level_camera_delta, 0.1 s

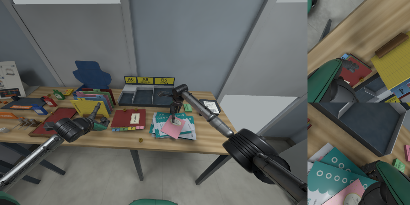R 123 513 454, -3 91 -41, 9 41 91, 96, tips 15 -12 123, 21 108 123, 6 111 125, -13 107 122, -28 104 102. L -276 399 378, 5 9 99, 0 -100 9, 96, tips 15 12 123, 23 -106 124, 6 -106 125, -10 -40 66, -21 -39 60. Base. Head 3 38. Camera 1403, 0 65 76, 100 0 0

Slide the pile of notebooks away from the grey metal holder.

R504501479498500500500t500500500i500498501m499496500r500500500l500500500 L500500500t500500500i500500500m500500500r500500500l500501500 B500500500 E501500
